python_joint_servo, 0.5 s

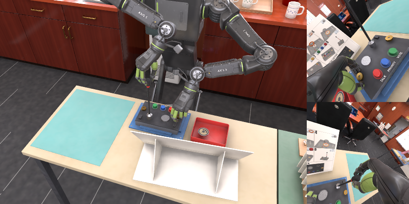R joints 119 1 -113 94 88 -89 127, 474 13 1081, 1 0 -100, 77 -63 0, 13, tips 15 33 125, 24 61 126, 6 61 125, -10 42 56, -22 42 51. L joints 60 52 -90 120 28 -58 64, 429 143 860, 0 0 -100, -94 34 0, 31, tips 15 -24 124, 24 -69 125, 6 -70 125, -10 -40 66, -22 -39 60. Torso joints 471. Base. Camera 1280 329 1789, -68 -25 -69, -32 95 -2
right.servo_j([2.078, 0.014, -1.978, 1.642, 1.538, -1.553, 2.222])
right.gripper.move(0.013)
right.move_thumb(0.015, 0.033, 0.125)
right.move_index(0.024, 0.061, 0.126)
right.move_middle(0.006, 0.061, 0.125)
right.move_ring(-0.010, 0.042, 0.056)
right.move_little(-0.022, 0.042, 0.051)
left.servo_j([1.044, 0.900, -1.576, 2.087, 0.492, -1.017, 1.112])
left.gripper.move(0.031)
left.move_thumb(0.015, -0.024, 0.124)
left.move_index(0.024, -0.069, 0.125)
left.move_middle(0.006, -0.070, 0.125)
left.move_ring(-0.010, -0.040, 0.066)
left.move_little(-0.022, -0.039, 0.060)
torso.move(0.471)
base.move(0.000, 0.000, 0.000)

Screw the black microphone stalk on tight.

right.servo_j([1.862, -0.105, -1.797, 1.270, 1.615, -1.989, 2.627])
right.gripper.move(0.020)
right.move_thumb(0.015, 0.029, 0.125)
right.move_index(0.024, 0.065, 0.126)
right.move_middle(0.006, 0.065, 0.125)
right.move_little(-0.021, 0.041, 0.051)
left.servo_j([1.039, 0.901, -1.578, 2.088, 0.481, -1.017, 1.116])
left.gripper.move(0.033)
left.move_thumb(0.014, -0.022, 0.124)
left.move_index(0.024, -0.070, 0.125)
left.move_middle(0.006, -0.070, 0.126)
left.move_ring(-0.010, -0.041, 0.066)
left.move_little(-0.021, -0.039, 0.060)
